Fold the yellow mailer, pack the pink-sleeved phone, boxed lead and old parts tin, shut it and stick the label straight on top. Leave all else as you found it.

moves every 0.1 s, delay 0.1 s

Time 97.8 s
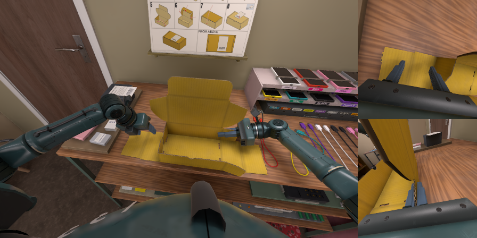C545 R540622346406529515516500599003e600589265 L462621348529591529595474484058e388578288 E508545

L476498506497500492500
L476498505497501492480
L476498506497501492500
L476498506497501492480
L477498506497501493500
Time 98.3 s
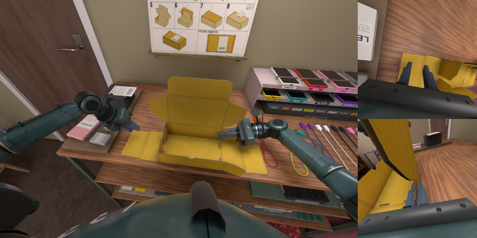C545 R540622346406529515516500599003e601589265 L449619352544587523590459485025e380573280 E508545

R500499500 L477498506496500493480
R500485498e509492498 L476498506496500492500
R499469495 L478497505497501492500
R499462490 L486498502
R498462487 L495499501500500499500
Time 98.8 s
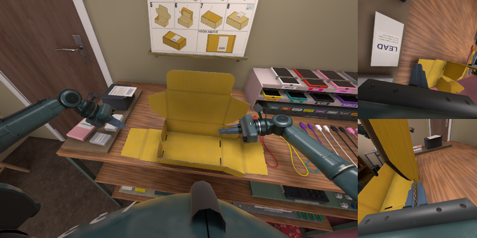C545 R540613344406530515516500599003e604586263 L436618355556581517583446486000e376570277 E508545

R498465483
R497469481 L502501500
R498481487 L508504498
R499494495 L515507497
L518508498e504504505
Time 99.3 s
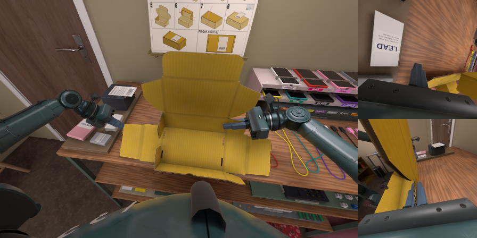C545 R538598337406530515516500599003e613580257 L438619354556581517583445486000e376570277 E508545

R500501501 L517507497
R501505505 L510499491
R501511509 L503493485500500500514
R502520513 L501490485
R502526517 L503490487500500500527
